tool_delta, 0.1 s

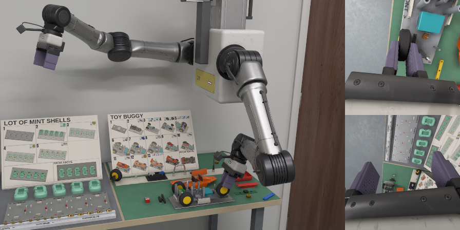R -445 163 1299, -24 95 -19, -61 0 80, 94. L 225 631 1354, -40 91 -12, -30 0 95, 17. Base. Camera 1496, 1 25 97, 100 -2 0

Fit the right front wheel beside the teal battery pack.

R500500500 L499500502500500500491
